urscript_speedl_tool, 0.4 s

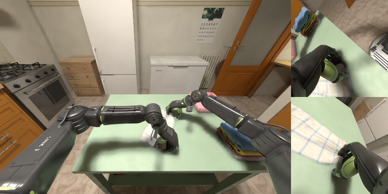R 191 494 472, 1 100 1, -83 0 55, 48, tips 15 17 124, 21 80 124, 4 79 124, -13 76 122, -28 77 110. L 94 486 246, -18 98 3, -97 -18 17, 44, tips 15 -17 124, 21 -76 125, 4 -76 125, -13 -75 121, -28 -76 109. Base. Camera 1309, 0 58 81, 100 0 0

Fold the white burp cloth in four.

speedl(in_tool([-0.002, -0.005, -0.001, 0.00, 0.00, 0.00]), a=5) # right
rq_move(141) # right
set_thumb([0.001, 0.002, 0.002]) # right
set_index([0.003, -0.019, 0.005]) # right
set_middle([0.000, -0.014, 0.004]) # right
set_ring([0.000, 0.000, 0.000]) # right
set_little([0.000, 0.000, 0.000]) # right
speedl(in_tool([0.009, -0.031, -0.006, 0.00, 0.00, 0.00]), a=5) # left
rq_move(142) # left
set_thumb([0.000, 0.000, 0.000]) # left
set_index([0.000, 0.000, 0.000]) # left
set_middle([0.000, 0.000, 0.000]) # left
set_ring([0.000, 0.000, 0.000]) # left
set_little([0.000, 0.000, 0.000]) # left
set_base([0.000, 0.000, 0.000])
